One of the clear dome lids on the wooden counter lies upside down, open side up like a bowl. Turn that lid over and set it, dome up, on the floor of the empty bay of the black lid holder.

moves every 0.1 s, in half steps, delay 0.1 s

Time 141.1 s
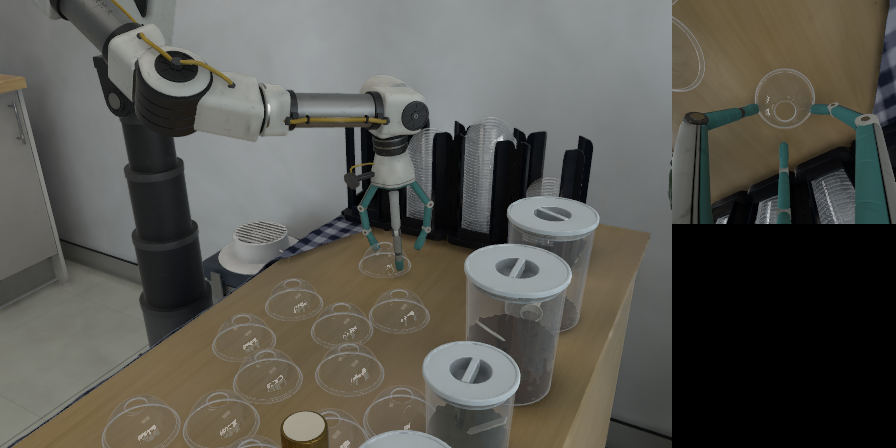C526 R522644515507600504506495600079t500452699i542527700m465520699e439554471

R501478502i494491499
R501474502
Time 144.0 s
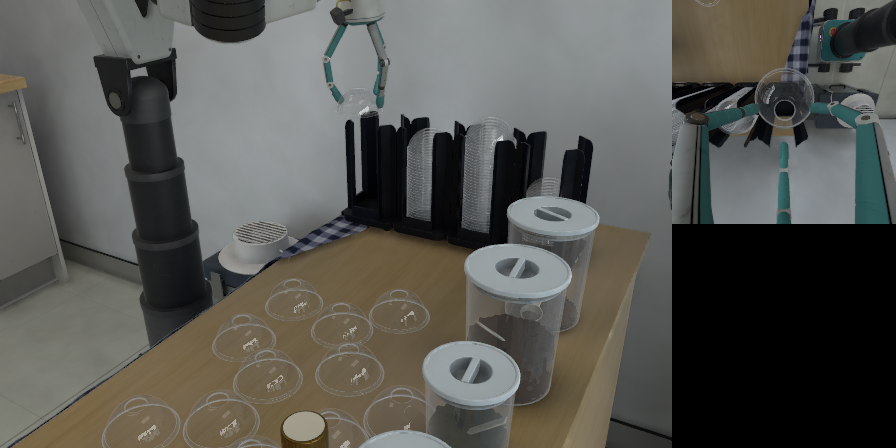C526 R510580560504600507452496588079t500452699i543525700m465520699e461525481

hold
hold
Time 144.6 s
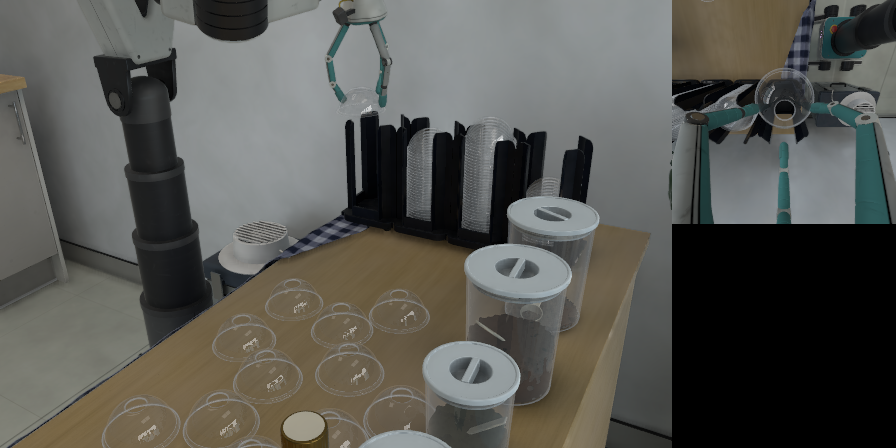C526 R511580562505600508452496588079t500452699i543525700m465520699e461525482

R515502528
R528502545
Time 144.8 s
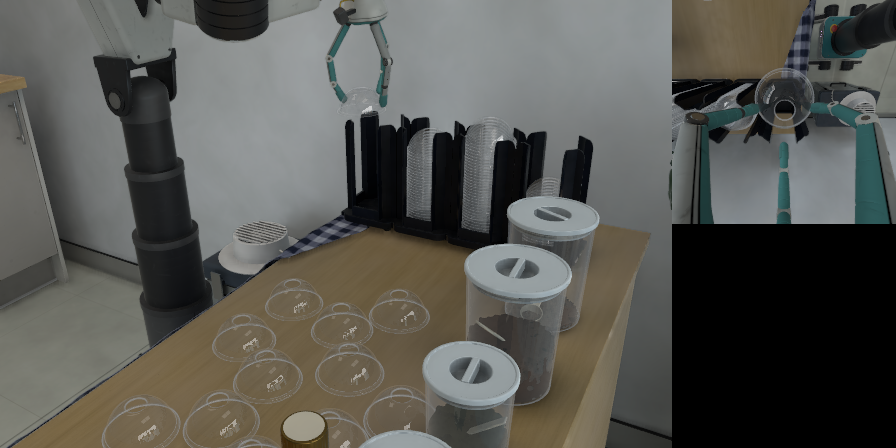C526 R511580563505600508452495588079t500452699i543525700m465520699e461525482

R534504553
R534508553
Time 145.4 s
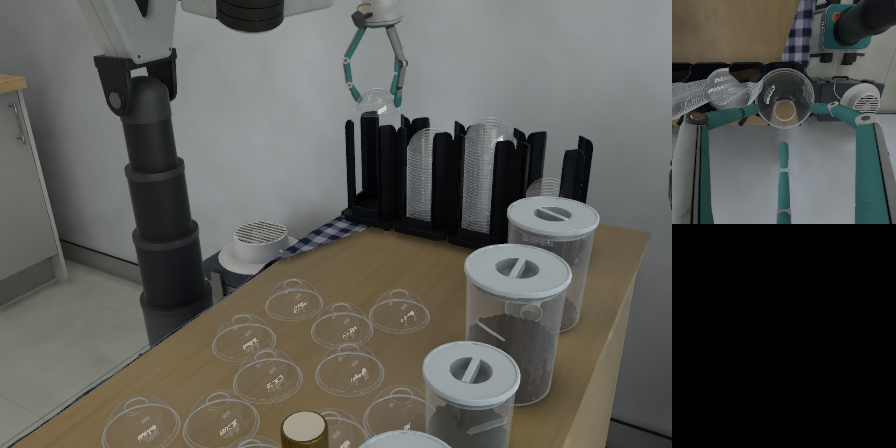C526 R519585573504600507453495588079t500452699i543526699m465520699e466524495

R500562504
R499568503
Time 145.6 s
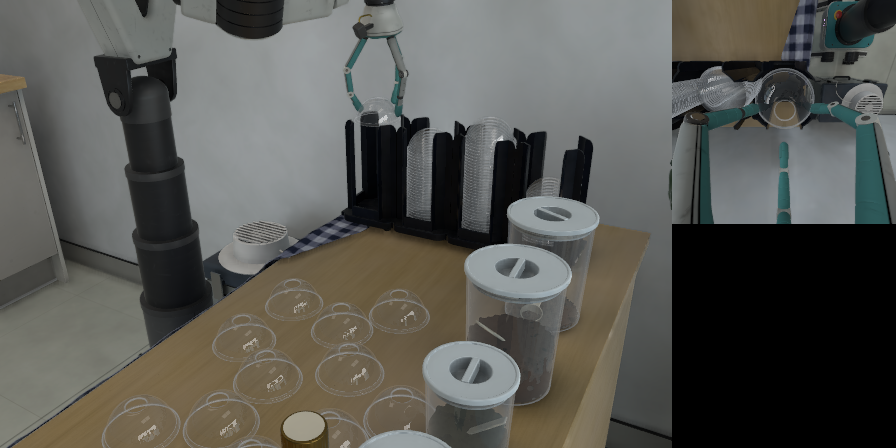C526 R519590574504600507452496588079t500452699i543526699m465520699e465526496

R499574503
R498580501
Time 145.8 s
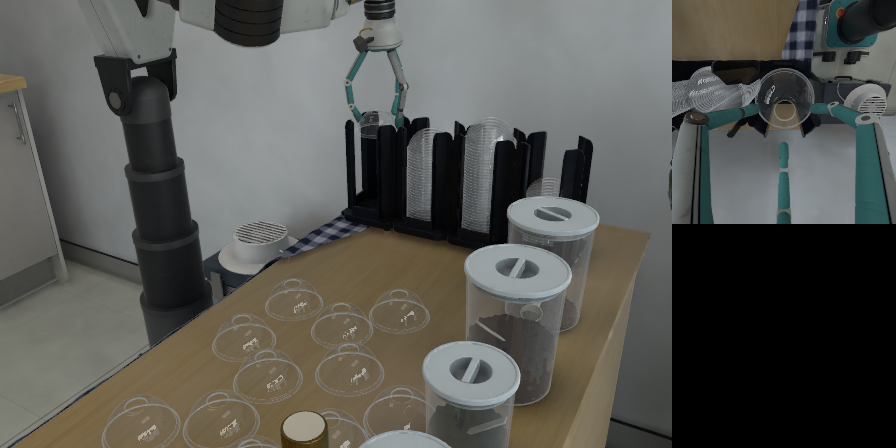C526 R519597574504600507452496588079t500452699i543526699m465520699e465529496

R498588501
R498592501
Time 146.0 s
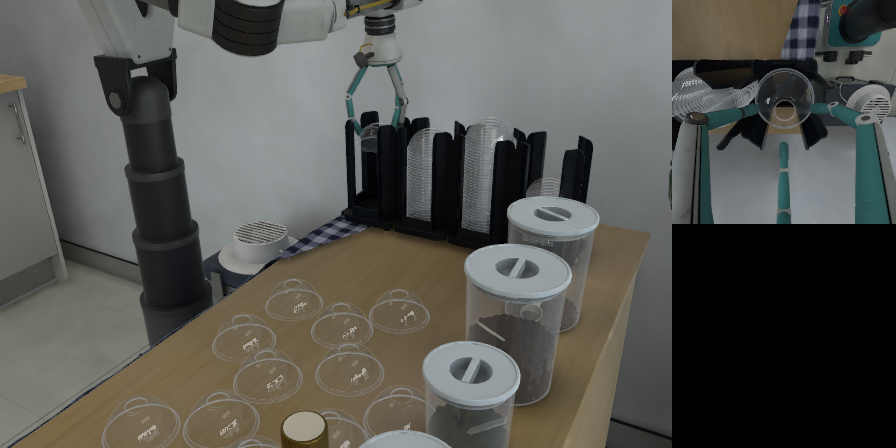C526 R519604574504600507452496588079t500452699i543526699m465520699e464533497

R498592501
R499592503
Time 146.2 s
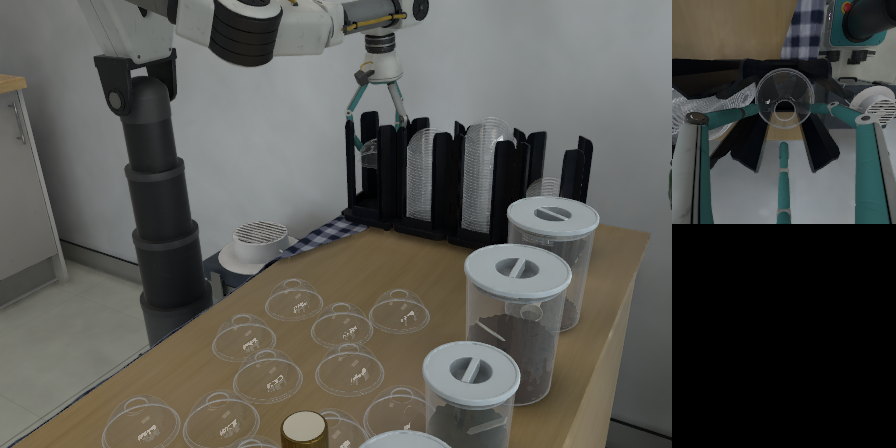C526 R519613574504600507452495588079t500452699i543526699m465520699e462536498

R499590503
R499586503
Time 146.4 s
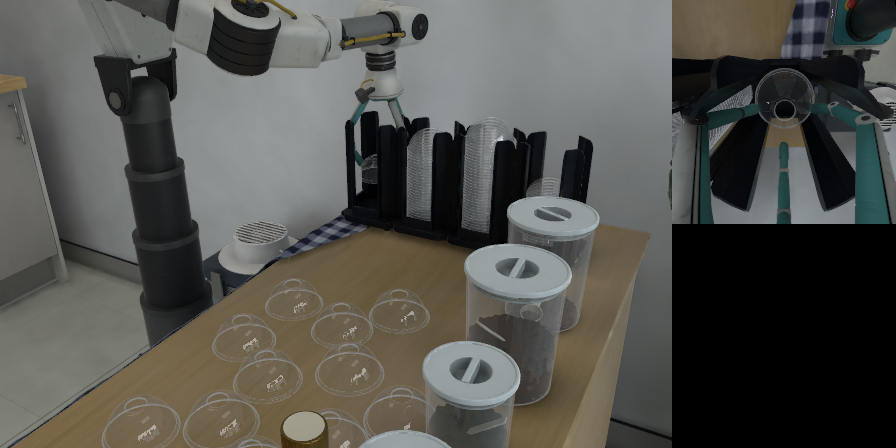C526 R519621574504600508452495588079t500452699i543526699m465520699e461540499

R498576501
R498558501
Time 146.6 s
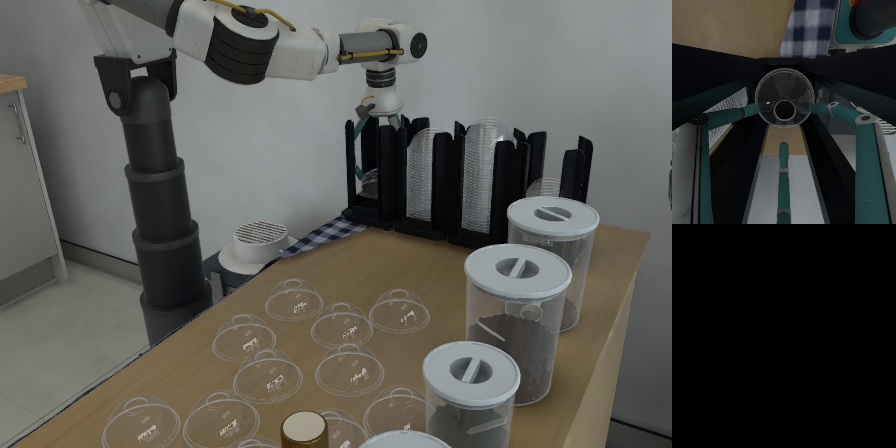C526 R519631574504600508452495588079t500452699i543526699m465520699e459545501

R498542501
R498528501
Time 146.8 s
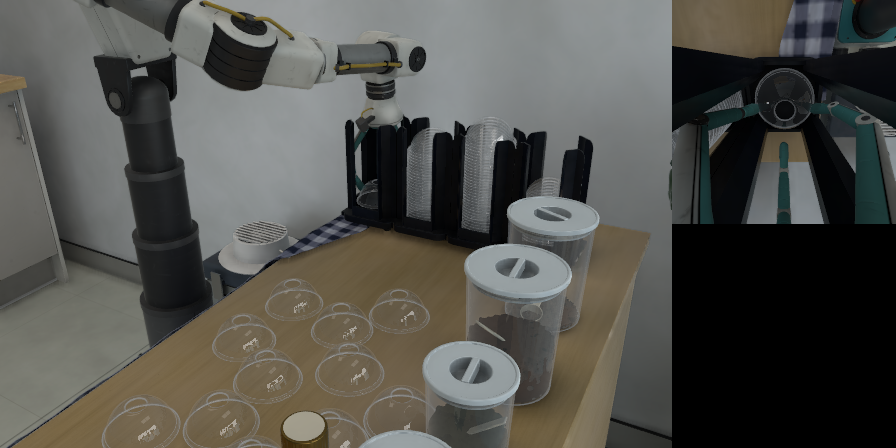C526 R519634574505600508452496588079t500452699i543526699m465520699e459546502

R498520501
R498510501
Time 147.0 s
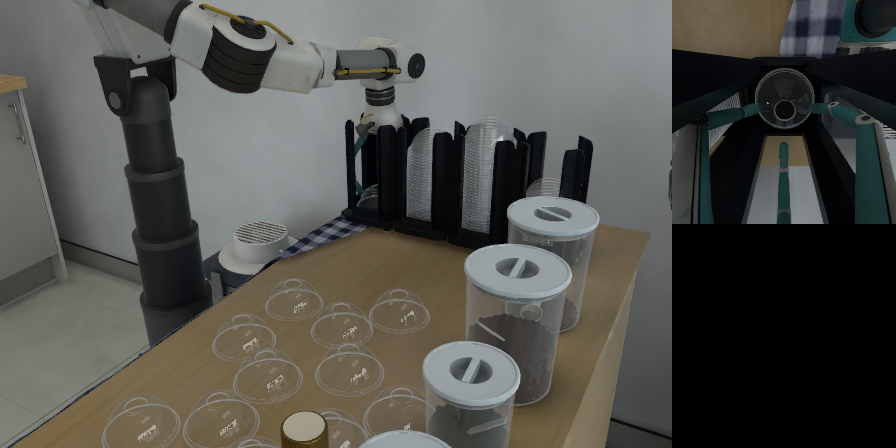C526 R519637574505600508452496588079t500452699i543526699m465520699e458548503

hold
R499500503
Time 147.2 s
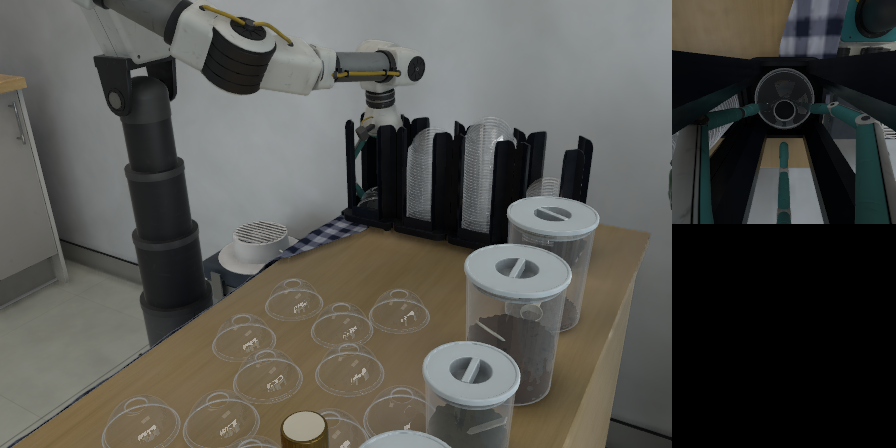C526 R519638574505600508452496588079t500452699i542525699m465520699e458548503

hold
hold
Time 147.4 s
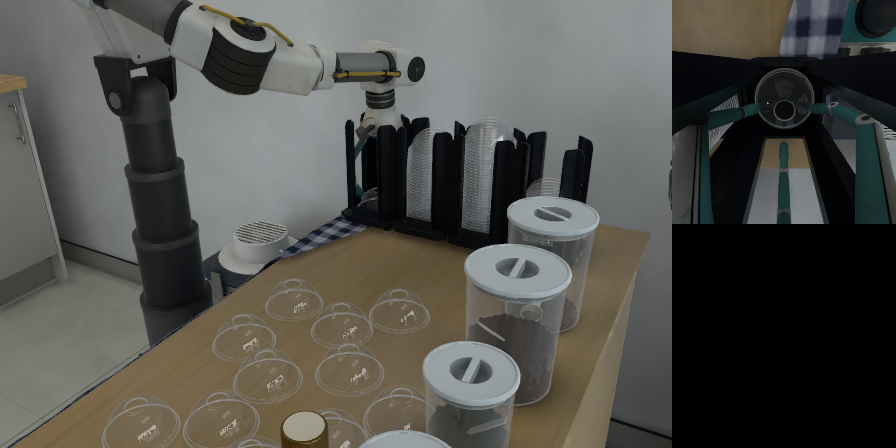C526 R519638574505600508452496588079t500452699i542525699m465520699e458548503

Rt500503500i497496500
Rt500499500i499500500
Ri501501500m499501500
Rt500498500i502501500m498501500
Rt500498500i503502500m497502500
Rt500496500i504502500m497502500
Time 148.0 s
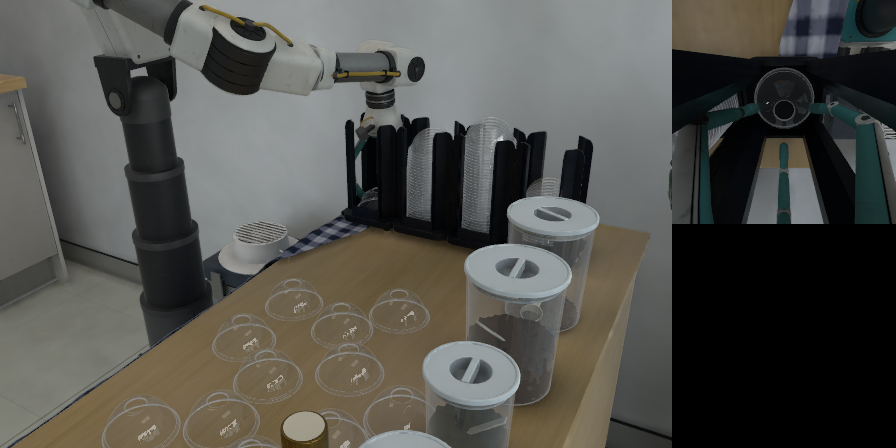C526 R519638574505600508452496588080t500451699i543525699m464521699e458548503

Rt500490500i509505500m489506501
Rt500489500i511506500m489506501
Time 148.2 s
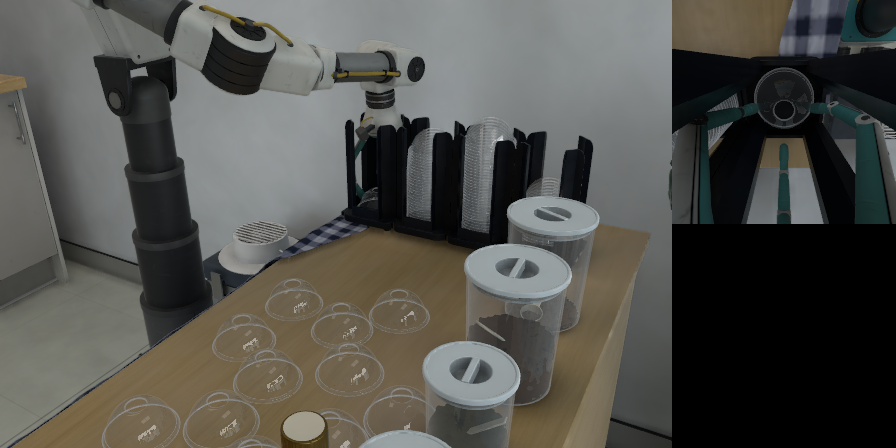C526 R519638574505600508453496588084t500450699i543525699m460523699e458548503

Rt500488500i512508500
Rt500487500i514509500
